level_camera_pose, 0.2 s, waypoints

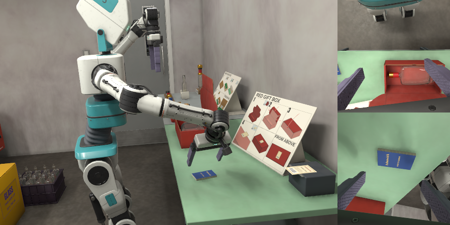R 114 487 1118, -16 79 59, -96 0 -27, 118. L -76 144 1501, 0 100 0, -22 0 98, 128. Base. Camera 565, -2 24 97, 100 6 0
R529622530484579559404500473118 L481536625500600500478500598128 B500500500

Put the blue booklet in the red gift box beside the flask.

R528627530483579559404499473118
